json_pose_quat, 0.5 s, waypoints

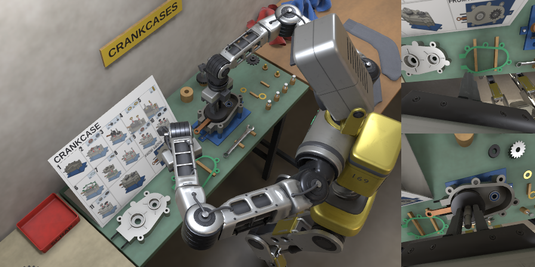R 443 -35 113, 0 0 -100, -19 -98 0, 24. L 408 246 131, 0 0 -100, -49 -87 0, 0. Base. Camera 40 769 1282, 28 -48 -83, -87 -50 0
{"right": {"position": [0.443, -0.035, 0.113], "rotation": [0.001, -0.995, 0.097, 0.000], "gripper": 0.024}, "left": {"position": [0.408, 0.246, 0.131], "rotation": [0.000, 0.967, -0.255, -0.001], "gripper": 0.000}, "base": [0.000, 0.000, 0.000]}

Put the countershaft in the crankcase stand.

{"right": {"position": [0.443, -0.035, 0.138], "rotation": [-0.001, -0.996, 0.095, -0.001]}, "left": {"position": [0.408, 0.246, 0.132], "rotation": [0.001, 0.967, -0.255, -0.003]}}
